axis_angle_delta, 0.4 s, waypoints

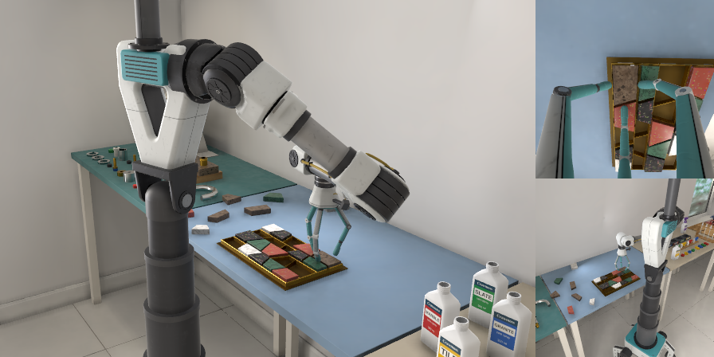R 396 -206 37, 0 0 -100, -69 73 0, 57, tips 0 -35 199, 32 18 199, -29 16 199. Base. Camera -891 -990 752, 75 58 -31, 61 -79 0

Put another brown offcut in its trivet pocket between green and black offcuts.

position: 0.0 0.0 4.7; gripper: 7.9; thumb: 0.0 -1.0 0.0; index: 0.8 0.5 0.0; middle: -1.0 0.7 0.0
base: 0.0 0.0 0.0
